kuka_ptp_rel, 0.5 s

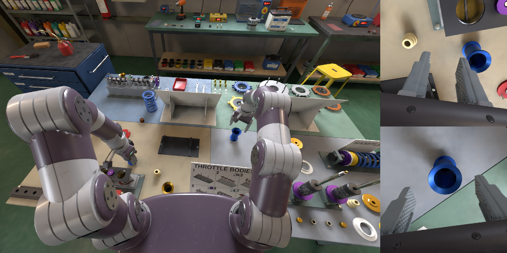R joints 12 49 19 63 0 49 24, 556 -292 913, 0 0 -100, 58 81 0, 84. L joints 20 2 39 115 -1 24 -46, 322 284 957, 0 1 -100, 45 89 0, 38. Torso joints 736. Base. Head 0 52. Camera 18 0 1604, 61 0 -79, 0 -100 0

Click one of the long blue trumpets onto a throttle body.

R: PTP_REL {A1 0.60, A2 7.65, A3 -0.76, A4 -5.40, A5 0.65, A6 -1.28, A7 -1.05}
